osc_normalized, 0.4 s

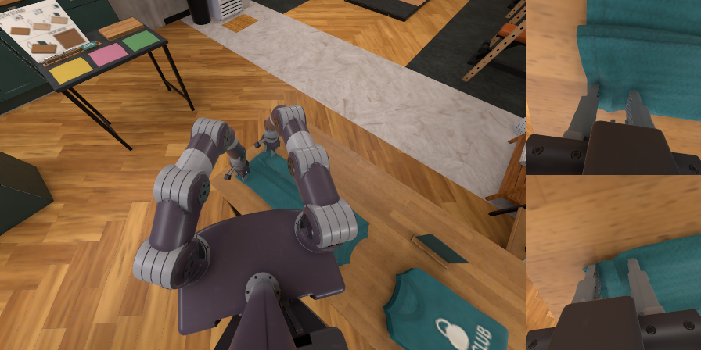R 565 -178 17, 1 0 -100, -83 -55 -1, 36. L 443 7 17, 0 1 -100, -83 -55 -1, 36. Base. Camera 4 -14 862, 44 -10 -89, -21 -98 0

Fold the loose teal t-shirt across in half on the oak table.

[-0.039, -0.024, -0.002, 0.000, 0.000, -0.006, 0.48, -0.035, -0.025, 0.002, 0.002, 0.006, -0.002, 0.46, 0.000, 0.000, 0.000]
